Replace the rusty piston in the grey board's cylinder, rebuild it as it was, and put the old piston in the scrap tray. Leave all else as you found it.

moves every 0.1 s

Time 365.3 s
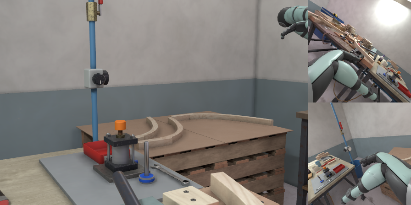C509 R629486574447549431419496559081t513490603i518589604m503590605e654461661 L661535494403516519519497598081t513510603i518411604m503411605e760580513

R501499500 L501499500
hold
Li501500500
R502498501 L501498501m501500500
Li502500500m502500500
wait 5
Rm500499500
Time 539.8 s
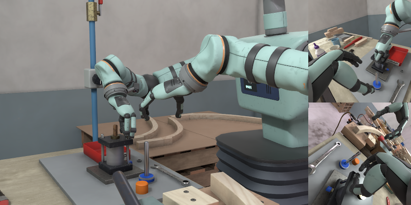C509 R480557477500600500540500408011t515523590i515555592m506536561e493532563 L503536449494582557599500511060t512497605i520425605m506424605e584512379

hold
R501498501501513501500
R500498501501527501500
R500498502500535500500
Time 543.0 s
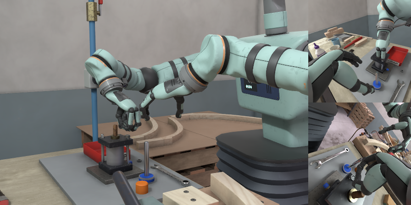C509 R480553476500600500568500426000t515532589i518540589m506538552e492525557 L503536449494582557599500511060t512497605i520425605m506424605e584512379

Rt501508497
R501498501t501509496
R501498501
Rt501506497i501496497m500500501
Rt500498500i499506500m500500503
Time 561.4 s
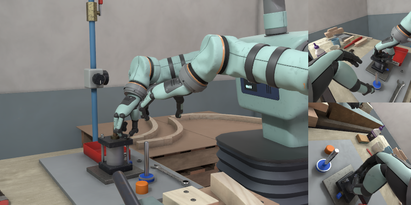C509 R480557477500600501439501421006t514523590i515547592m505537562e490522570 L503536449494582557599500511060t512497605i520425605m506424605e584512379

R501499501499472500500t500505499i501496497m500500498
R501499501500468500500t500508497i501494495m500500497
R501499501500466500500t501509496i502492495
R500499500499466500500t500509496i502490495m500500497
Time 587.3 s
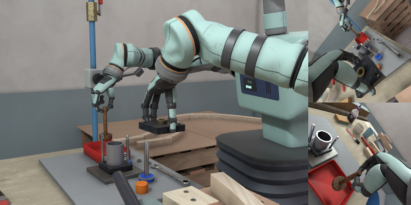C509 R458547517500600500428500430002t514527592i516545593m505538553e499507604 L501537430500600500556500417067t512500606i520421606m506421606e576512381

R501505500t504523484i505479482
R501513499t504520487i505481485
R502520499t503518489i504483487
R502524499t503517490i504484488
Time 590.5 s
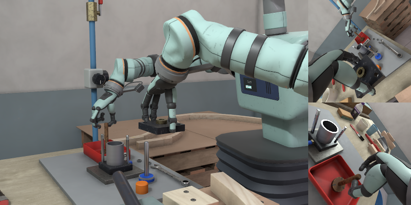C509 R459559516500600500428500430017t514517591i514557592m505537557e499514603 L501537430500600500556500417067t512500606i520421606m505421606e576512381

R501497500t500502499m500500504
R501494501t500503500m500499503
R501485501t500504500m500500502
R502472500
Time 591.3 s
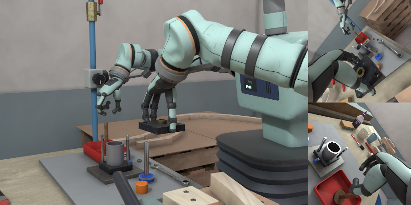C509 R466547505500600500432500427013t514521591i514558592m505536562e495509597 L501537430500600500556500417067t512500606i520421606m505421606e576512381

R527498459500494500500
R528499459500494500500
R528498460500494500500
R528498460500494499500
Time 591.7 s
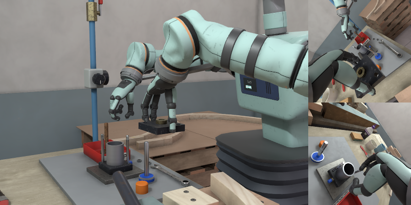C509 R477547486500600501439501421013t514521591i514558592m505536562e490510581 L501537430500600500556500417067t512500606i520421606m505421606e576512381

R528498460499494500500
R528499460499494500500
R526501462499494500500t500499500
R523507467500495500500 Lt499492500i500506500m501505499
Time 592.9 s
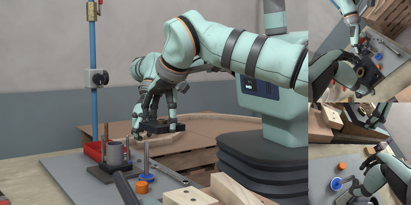C509 R492555464500600500448500415016t514519591i514560592m505536562e489515557 L501537430500600500556500417066t511501605i520422606m506422605e576512381

R501508502
R501513502i500499499
R501514501t500505499i500496499m500500499
R501511501t500500499i500499499m499500500
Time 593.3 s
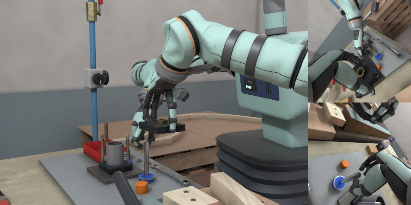C509 R492560464500600500448500415012t514522590i514557591m505536562e490519557 L501537430500600500556500417066t512501605i520422606m506422605e576512381

R501505501t500504499i500495499m500500499
Rt500499500i500501500m500500501
Ri500501501
Rt500502501i500497501m500500501 Lt502489501i499506500
Rt500504501
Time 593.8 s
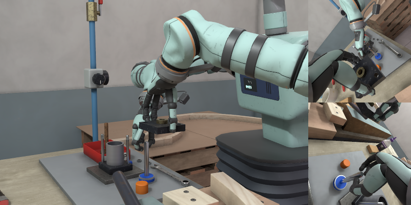C509 R492561464500600500448500415012t514522590i514557591m505536563e490520557 L501537430500600500556500417066t512501605i520422606m506422605e576512381

Ri501495500
Rt501504500i501495500
Ri501495500
Ri500495500
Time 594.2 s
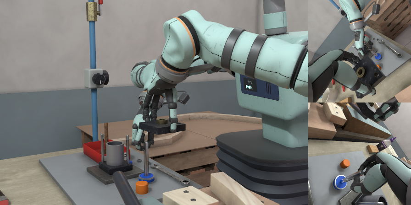C509 R492561464500600500448500415004t515527591i515550592m505536563e490520557 L501537430500600500556500417066t513501605i520423606m506422605e576512381

Rt500498500i500495500
Rt500501498i500498498m500500499
Rt500506496i501495496m500500498
Rt501510495i502493495m500500497
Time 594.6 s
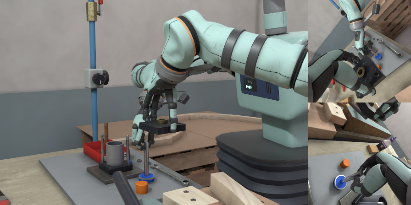C509 R492561464500600500448500415003t515526590i516547591m505536562e490520557 L501537430500600500556500417066t513501605i520423606m506422605e576512381

hold
Rt501510496i501491496m500500497
Rm500500497
hold
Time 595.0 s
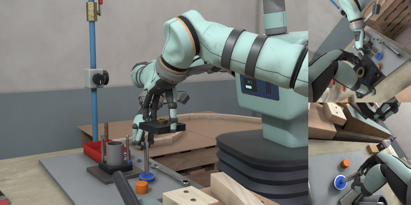C509 R492561464500600500448500415002t515528590i515547591m505536559e490520557 L501537430500600500556500417066t513501605i520423606m506422605e576512381

Ri502491495m500500497
R501496501
R501491501
R501481502m500500498
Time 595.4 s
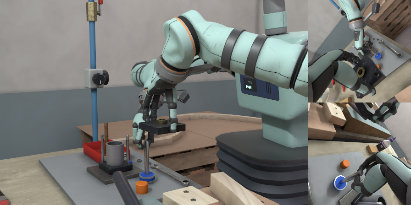C509 R492560463500600500448500415002t515528590i516547592m505536555e490519557 L501537430500600500556500417066t513501605i520423606m506422605e576512381

R501466502
R501454501
R501451501m500501499 Lt499488500i500506500
R497453504
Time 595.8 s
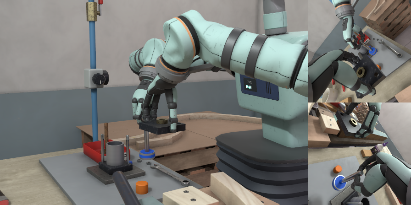C509 R492543464500600500448500415002t515528590i516547592m505537554e488507556 L501537430500600500556500417066t513501605i520423606m506422605e576512381

R490457509
R480466516
R470480522
R465493526
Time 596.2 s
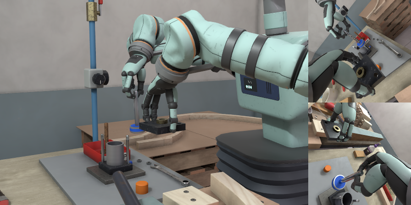C509 R485530468500600500448500415002t515528590i516547592m505537553e488500563 L501537430500600500556500417066t512501605i520423605m506422605e576512381

R463499528
R469503524 Lt501489501
R483509514
R495509505
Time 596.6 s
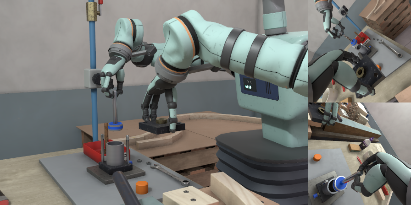C509 R470531479500600500448500414002t514528590i516547592m505537553e488503571 L501537430500600500556500417066t512501605i520423605m506422605e577512381

R500504501
hold
hold
hold
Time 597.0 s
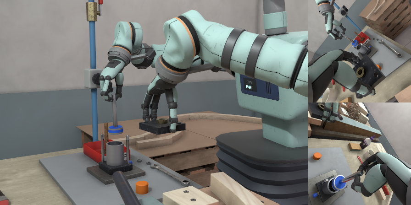C509 R470533479500600500448500415002t514528590i516547592m505537553e488504571 L501537430500600500556500417066t512501605i520423605m506422605e577512381

R502500503498500501500
R502502503497500502500
R501505503496500501500
R501507503496500501500 Lt502488501
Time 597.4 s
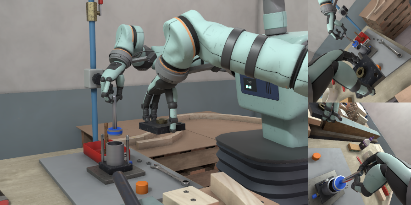C509 R470535479499600497448496415002t514528590i516547592m505537553e488506574 L501537430500600500556500417066t512501605i520423605m506422605e576512381

R502510502
R501512501
R501510501
R501506501
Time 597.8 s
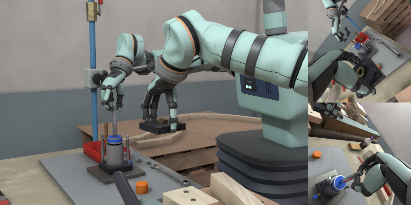C509 R470540479498600495448494415002t514528590i516547592m505537553e489510575 L501537430500600500556500417066t513501605i520423605m506422605e576512381

R501504501
R501502501
Rt502510496
R501500501
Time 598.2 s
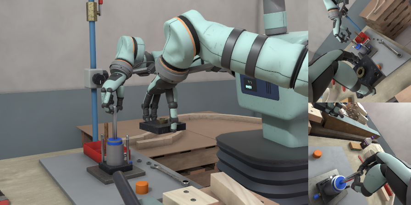C509 R470541479498600495448494415002t515528590i516547592m505537553e489511575 L501537430500600500556500417066t513501605i520423605m506422605e576512381

Lt499488501
hold
Rt503512494i502488492
Rt504519489i504482487
R501500502t504523485i504479483
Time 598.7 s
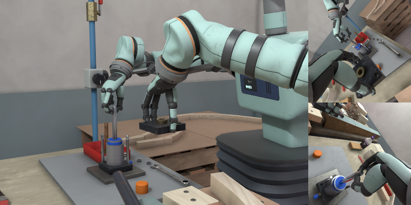C509 R470541479498600495448494415002t515528590i515547591m505537553e489511575 L501537430500600500556500417066t512501605i520423605m506422605e576512381

R501501502t504524485i505479483
R501503501
R501506501i505478482
R501509501
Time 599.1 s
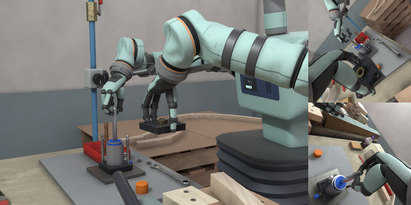C509 R470543479498600495448494415001t515528591i516547592m505537553e489512575 L501537430500600500556500417066t512501605i520423605m506422605e576512381

R501513501
R501516501e502516499
R501518501
R500518501
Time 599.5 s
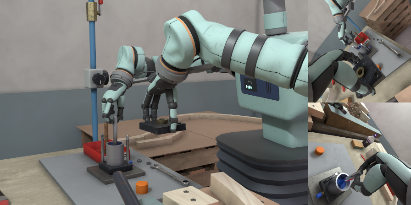C509 R471549479498600495448494415001t515528591i516547592m505537553e490517575 L501537430500600500556500417066t512501605i520423605m506422605e576512381

R500515501
R501512501
R501509501
R501506502
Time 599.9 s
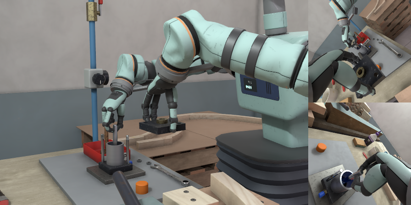C509 R471554479498600495448494415001t515528591i516547592m505537553e490520575 L501537430500600500556500417066t512501605i520423605m506422605e576512381

R501504502
hold
hold
R500498501
Lt501488501m499506499
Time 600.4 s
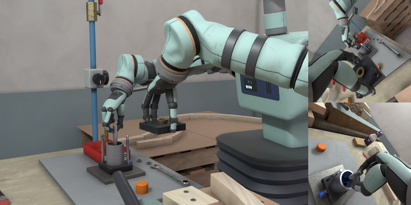C509 R470554479498600495448494415001t515528591i516547592m505537553e490520575 L501537430500600500556500417066t512501605i520423605m506422605e576512381

hold
hold
R501498501
hold
hold
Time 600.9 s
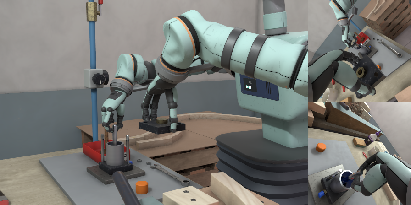C509 R470554479498600495448494415001t515528591i516547592m505537553e490520575 L501537430500600500556500417066t513501605i520423605m505423605e576512381

hold
hold
Rt502513493i503487492 L495498511
Rt500500499i500499500 L488498521
R501495502t500499500i500501500 L482499531
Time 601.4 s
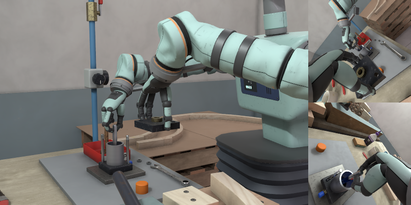C509 R470554479498600495448494415002t515527591i515547593m505537553e490520575 L498537436500600500556500417066t513501605i520423605m505423605e572512382

R501490502t500498500i500502500 L478499539500500501500
R501480504t500498500i500502499 L476498543
R501472508500501499500t500497500i500503500 L475498543
R497473521498503496500t499493500i499509500m500499503 L476499542
